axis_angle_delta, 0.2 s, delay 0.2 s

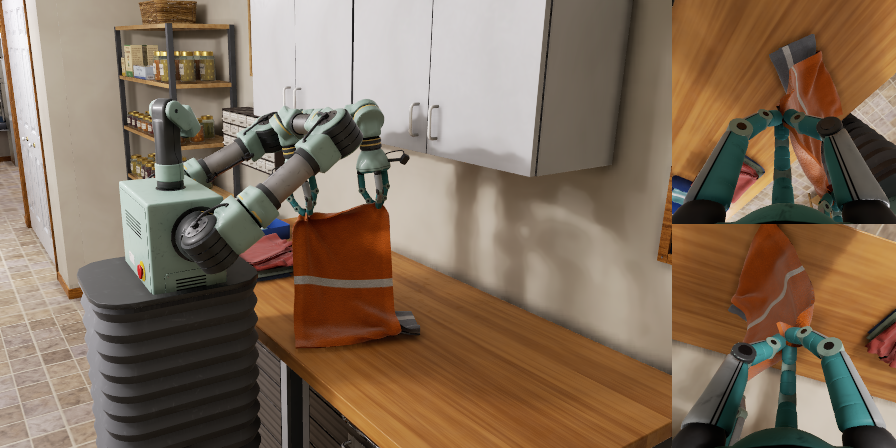R 403 25 329, 20 -11 -97, 24 97 -6, 3, tips 0 -5 148, 14 2 148, -2 9 146. L 584 -39 339, 9 -12 -99, -32 -94 8, 0, tips 0 8 147, 6 -6 147, -5 -6 147. Base. Camera -367 -1440 765, 48 83 -28, 86 -50 1

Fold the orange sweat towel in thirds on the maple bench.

right position: 1.2 3.0 -3.9; rotation: -0.27 0.69 -0.67 1.0; gripper: 2.5; thumb: 0.0 2.5 -1.6; index: -3.2 -1.2 -2.3; middle: 2.0 -2.0 -1.9
left position: 1.1 3.2 -3.3; rotation: -0.80 0.38 -0.47 0.5; gripper: 2.5; thumb: 0.0 -2.2 -1.4; index: -2.6 1.7 -2.2; middle: 2.6 1.8 -2.2
base: 0.0 0.0 0.0
